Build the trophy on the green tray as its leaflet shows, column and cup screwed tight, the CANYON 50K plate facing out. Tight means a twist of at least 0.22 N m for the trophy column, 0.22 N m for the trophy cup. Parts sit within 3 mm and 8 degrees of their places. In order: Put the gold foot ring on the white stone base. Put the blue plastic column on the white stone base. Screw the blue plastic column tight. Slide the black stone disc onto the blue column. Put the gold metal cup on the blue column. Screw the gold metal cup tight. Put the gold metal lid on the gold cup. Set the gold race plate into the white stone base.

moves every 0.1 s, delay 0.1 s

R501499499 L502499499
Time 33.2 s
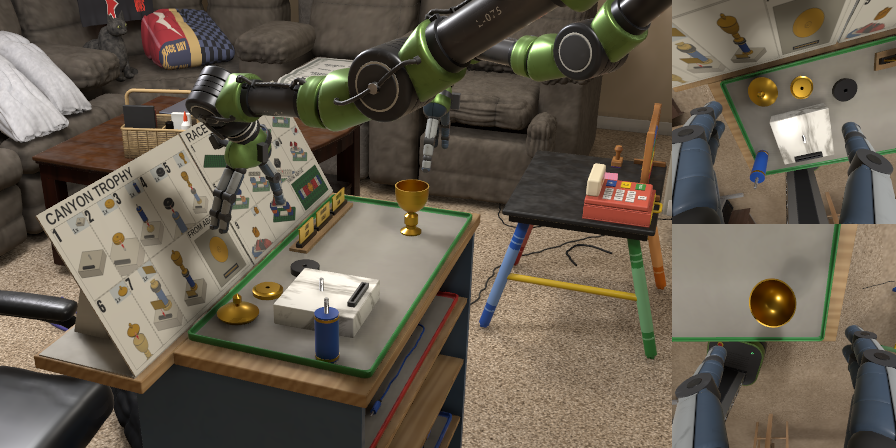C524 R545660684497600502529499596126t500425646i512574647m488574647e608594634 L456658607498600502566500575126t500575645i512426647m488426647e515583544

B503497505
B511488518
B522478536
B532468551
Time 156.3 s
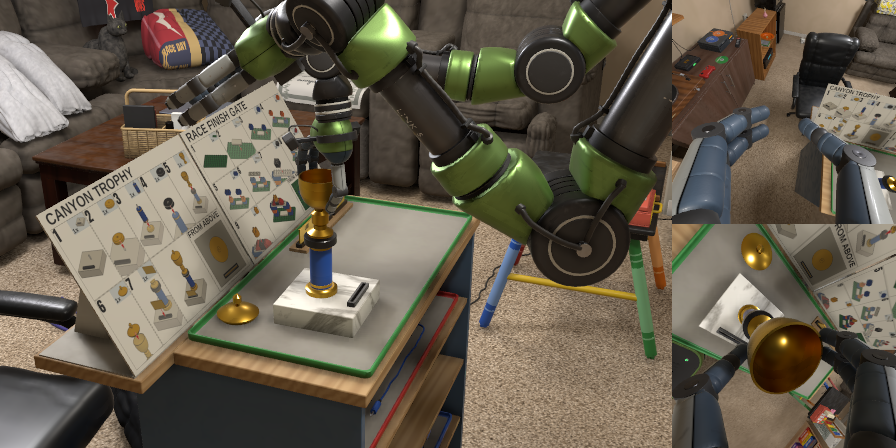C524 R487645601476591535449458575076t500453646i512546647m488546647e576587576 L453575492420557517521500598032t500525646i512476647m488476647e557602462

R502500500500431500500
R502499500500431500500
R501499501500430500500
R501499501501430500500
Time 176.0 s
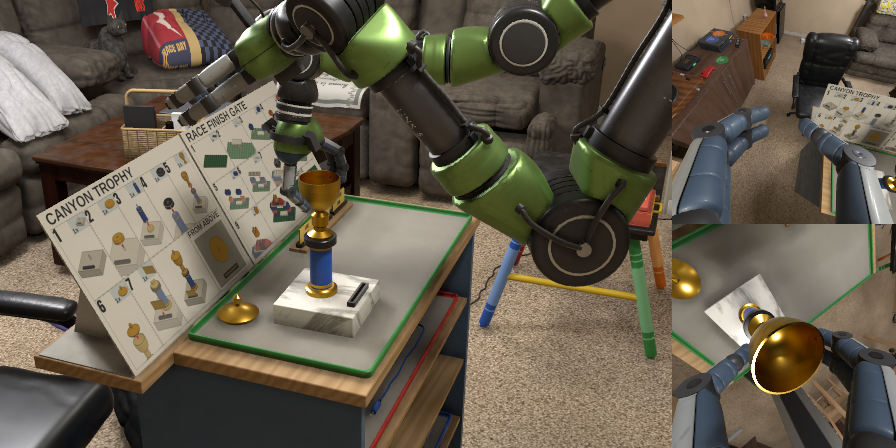C524 R487646601532591528566458562065t500459645i512540647m488541647e566576578 L453575492420557517521500598032t500525646i512476647m488476647e557602462

hold
hold
Rt500505500i500496500m500496500 L501501507500501500500
Rt500501500i500500501m500500501 L500503515500502499500
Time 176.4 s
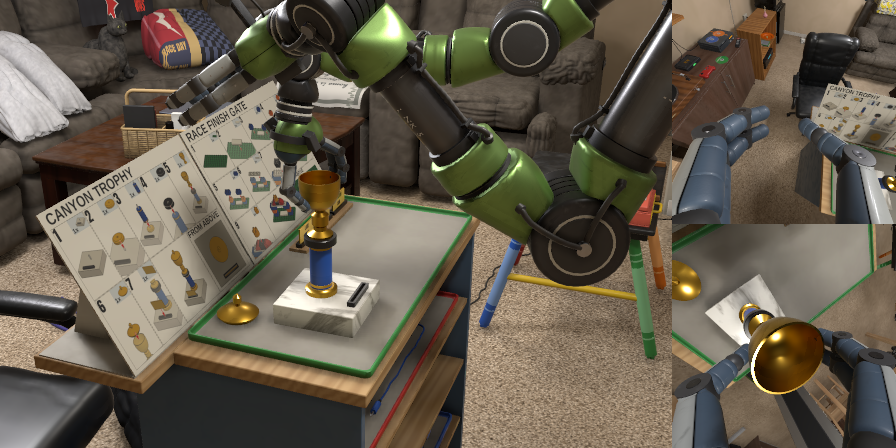C524 R487646601531591528567458562065t500458645i512540647m488541647e566576578 L453575492420557518521500598032t500525646i512476647m488476647e557602463

Rt500498500i500502500m500502500 L500507530500504498500
R502498500t500497500i500503500m500503500 L499510545499506497500
R502496500t500496500i500504499m500503499 L499514560499508497500
R503492500t500495500i500505500m500505500 L498515570499510496500
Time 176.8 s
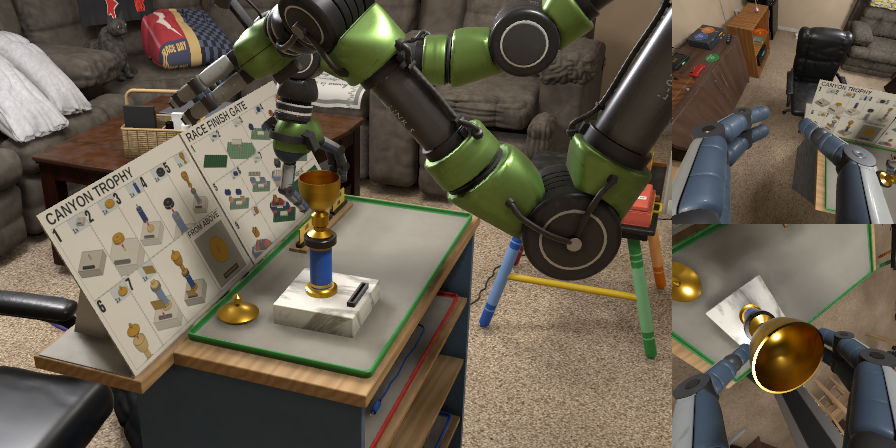C524 R487645601531591528567458561071t500455645i512544647m488544647e566576578 L452578506423560522527500596032t500525646i512476647m488476647e556601467

R503485501m500503500 L498517575499511496500
R503478501t500498500i500502500m500502500 L498516576499511496500
R504470503501499502500 L498517576498511496500
R506464506502497505500 L498517576498511496500
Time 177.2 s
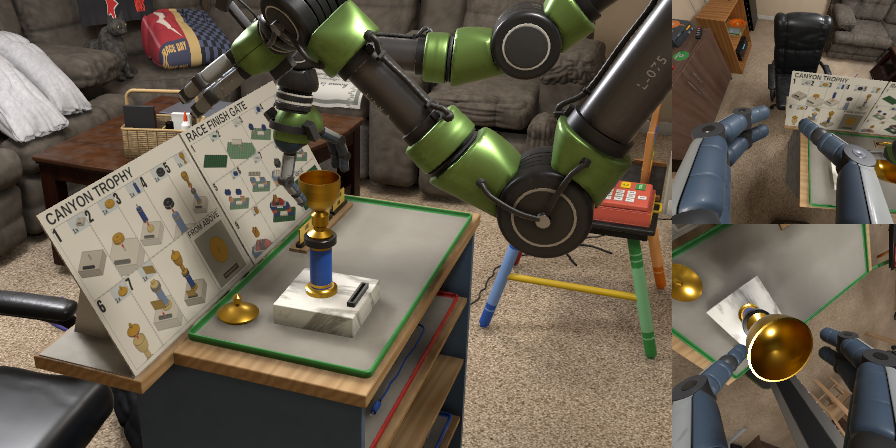C524 R487639601531591529567458561080t500449645i512547647m488547647e567578578 L451584532429564530539500592032t500525646i512476647m488476647e551598476

R513462515505494512500t500503500 L499518575498511496500
R521462525507491518500t500505500 L499518573499510496500
R531464538510487526500t500506501 L500519571498510497500
R537466546511484533500t500502500 L499521570498510497500
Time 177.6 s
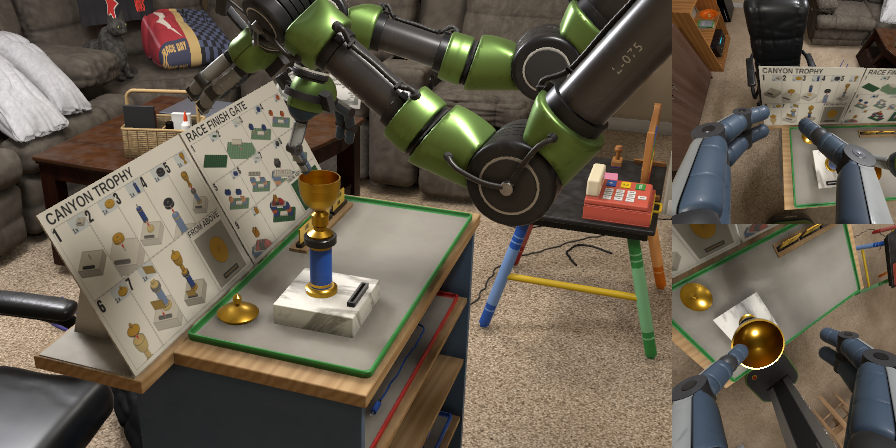C524 R491628606514592536569465564078t500452645i512547647m488547647e576586577 L451590554436568536549500587032t500525646i512476647m488476647e547594484

R542471553512482538500t500499500 L498525569498510497500
R545475558513480542500t500499500 L498528568498511496500
R544481558512481541500 L498531564498510496500
R541486554510483538500 L498531557498509497500
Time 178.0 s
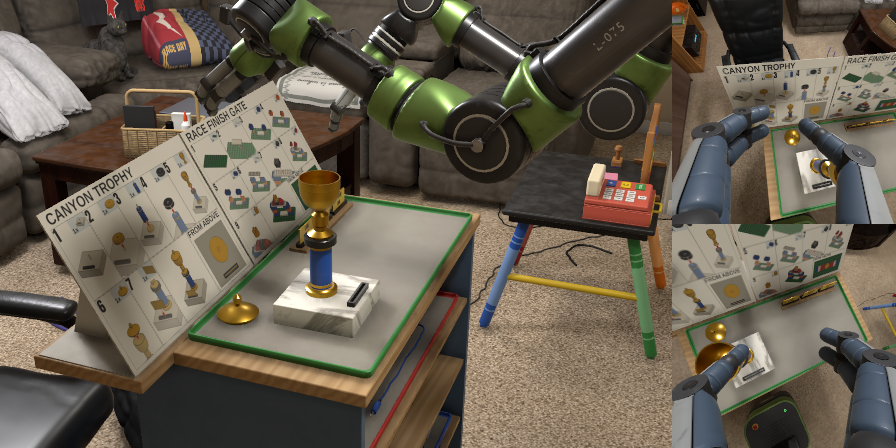C524 R505617627459579546563488577078t500452646i512547647m488547647e610604577 L450601582445572541560500580032t500525646i512476647m488476647e540583498

R532491543508487531500 L498526543499507498500
R523495531506491523500 L498519528499505499500
R514497518504495514500 L499511514500503499500
hold
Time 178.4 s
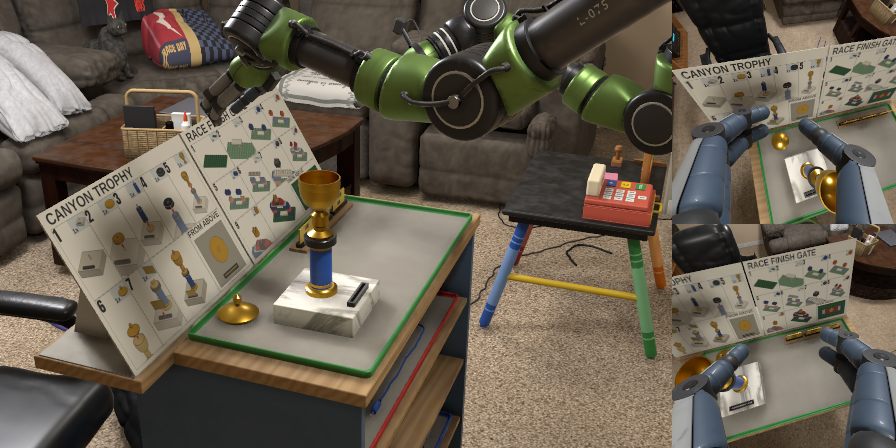C524 R514615639432559544554500584078t500452646i512547647m488547647e623607575 L450609595449574544566500575032t500525646i512476647m488476647e536575505

L500500500
hold
hold
hold
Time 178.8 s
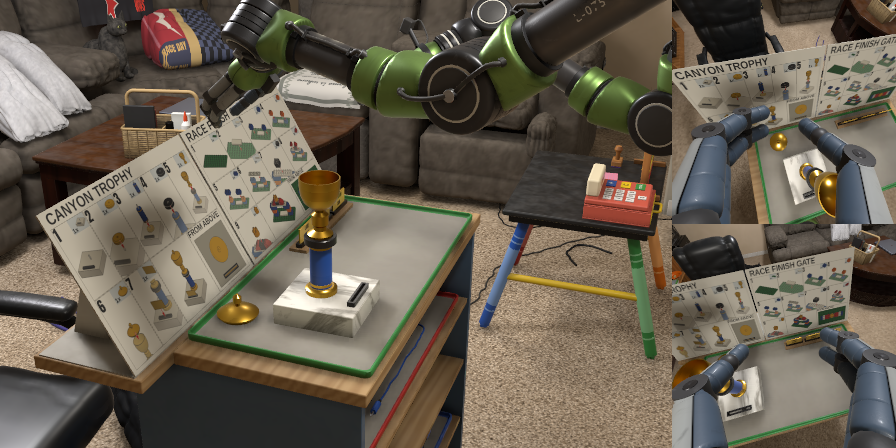C524 R514615640431557544554500584078t500452646i512547647m488547647e624608574 L450609595450574544566500575032t500525646i512476647m488476647e536574505

hold
L501499498
R500500498 L501499497
R499500497
hold
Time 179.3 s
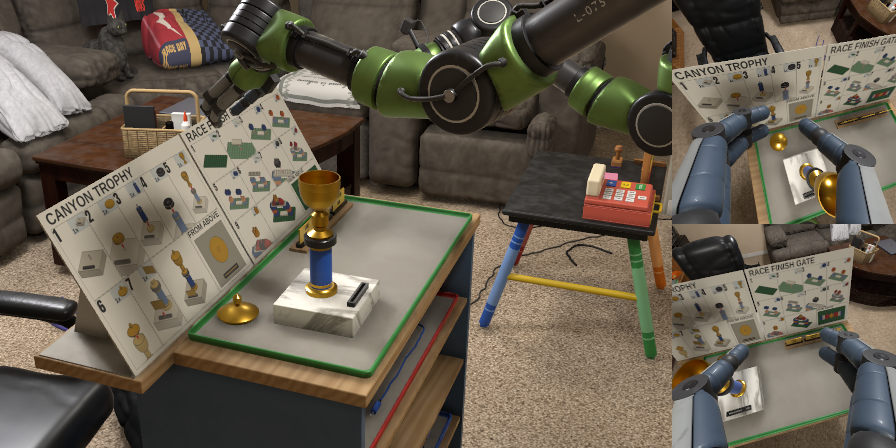C524 R514615640431557544554500584078t500452646i512547647m488547647e624608574 L450609595450574544566500575032t500525646i512476647m488476647e536575505

hold
R501499499
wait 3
R501502499 L500501498
R501506499e498506502 L500506498e498504501
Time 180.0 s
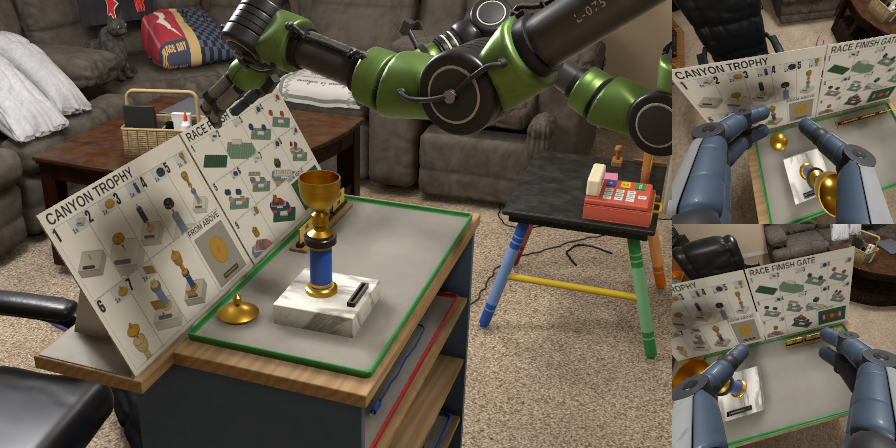C524 R514615640431557544554500584078t500452646i512547647m488547647e624608574 L450609595450574544566500575032t500525646i512476647m488476647e536575505

R501511499e498512502 L501511498e498510501
R500516499e498519502 L501516499e498516501
R500520499e498522502 L501520499e498520501
R500525498e498525501 L501525499e498522501
